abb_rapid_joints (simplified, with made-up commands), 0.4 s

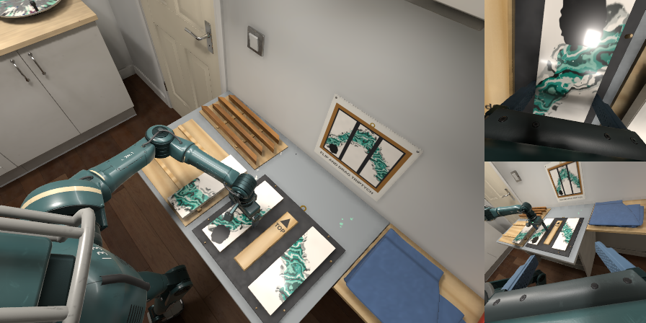R joints -25 53 64 126 -63 85 -25, 323 -359 306, 57 67 -48, 71 -69 -12, 110. L joints 72 37 -88 91 -105 82 -109, 483 169 26, 0 0 -100, -28 96 0, 103. Torso joints 366. Base. Camera 318 -192 958, 23 51 -83, 91 -41 -1
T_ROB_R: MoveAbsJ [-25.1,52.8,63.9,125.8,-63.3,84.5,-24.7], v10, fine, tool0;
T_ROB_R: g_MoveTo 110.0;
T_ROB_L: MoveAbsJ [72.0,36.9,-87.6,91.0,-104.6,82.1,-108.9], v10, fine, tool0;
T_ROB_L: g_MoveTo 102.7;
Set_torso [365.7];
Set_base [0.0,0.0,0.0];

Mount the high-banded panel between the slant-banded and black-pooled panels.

T_ROB_L: MoveAbsJ [72.2,37.2,-87.3,91.1,-104.0,82.2,-109.2], v10, fine, tool0;
T_ROB_L: g_MoveTo 110.0;
Set_base [-0.1,0.0,0.0];
